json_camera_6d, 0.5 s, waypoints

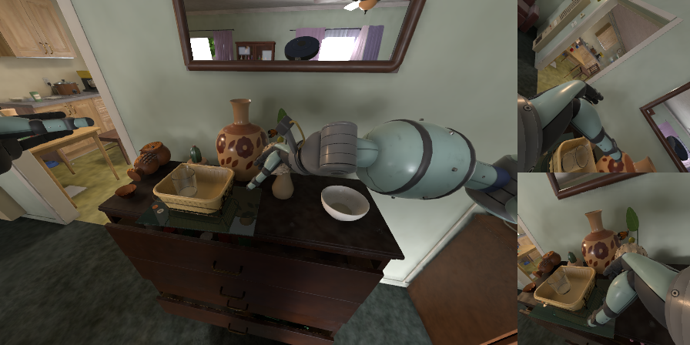R -8 2 436, -69 53 49, 17 -54 82, 87, tips 15 -4 124, 21 98 126, 4 98 126, -13 98 121. L -348 -97 320, 48 -46 75, 88 19 -44, 96, tips 15 12 123, 21 -106 124, 4 -106 125, -13 -107 122. Camera 459, 0 -84 -54
{"right": {"position": [-0.008, 0.002, 0.436], "rotation": [-0.703, -0.653, -0.282, 0.170, -0.539, 0.825], "gripper": 0.087, "thumb": [0.015, -0.004, 0.124], "index": [0.021, 0.098, 0.126], "middle": [0.004, 0.098, 0.126], "ring": [-0.013, 0.098, 0.121]}, "left": {"position": [-0.348, -0.097, 0.320], "rotation": [-0.053, -0.868, -0.493, 0.878, 0.195, -0.437], "gripper": 0.096, "thumb": [0.015, 0.012, 0.123], "index": [0.021, -0.106, 0.124], "middle": [0.004, -0.106, 0.125], "ring": [-0.013, -0.107, 0.122]}}

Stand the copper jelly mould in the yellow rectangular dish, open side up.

{"right": {"position": [0.017, 0.007, 0.422], "rotation": [-0.705, -0.652, -0.278, 0.168, -0.535, 0.828], "gripper": 0.088, "thumb": [0.015, -0.005, 0.124], "index": [0.021, 0.098, 0.126], "middle": [0.004, 0.098, 0.126], "ring": [-0.013, 0.099, 0.121]}, "left": {"position": [-0.347, -0.095, 0.320], "rotation": [-0.053, -0.869, -0.492, 0.879, 0.194, -0.436], "gripper": 0.096, "thumb": [0.015, 0.012, 0.123], "index": [0.021, -0.106, 0.124], "middle": [0.004, -0.106, 0.125], "ring": [-0.013, -0.107, 0.122]}}
